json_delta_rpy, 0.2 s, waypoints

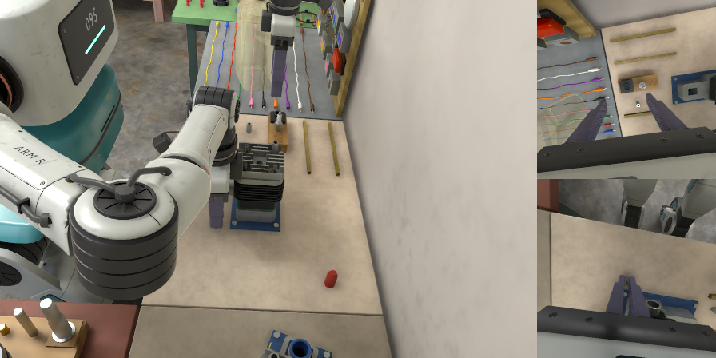R 356 -118 27, 0 0 -100, -5 100 0, 10. L 460 220 139, 0 0 -100, 0 -100 0, 86. Base. Camera 417 -621 644, 4 71 -70, 100 2 8

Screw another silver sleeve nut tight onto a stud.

{"right": {"position": {"x": 0.0, "y": 0.0, "z": 11.0}, "rotation": {"roll": 0.1, "pitch": 0.0, "yaw": 0.1}, "grip": 0.00}, "left": {"position": {"x": -0.1, "y": -0.1, "z": -0.3}}}
